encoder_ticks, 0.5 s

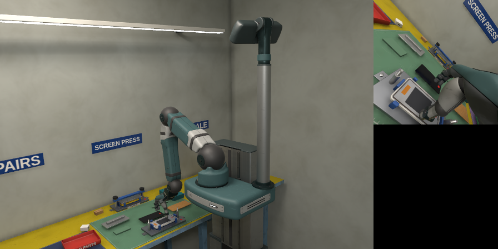R joints 95 60 128 -51 -5, 32 -434 81, -7 -10 -99, -2 -99 10, 76, tips 15 1 125, 21 92 126, 4 93 125. Torso joints 873. Base. Camera 895 869 871, -62 -76 -19, -77 64 -4
3132,2729,3504,1469,1987,76,15,1,125,21,92,126,4,93,125,873,0,0,2048

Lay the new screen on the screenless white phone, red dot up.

3097,2746,3539,1189,2029,76,15,1,125,21,93,126,4,92,125,873,0,0,2048
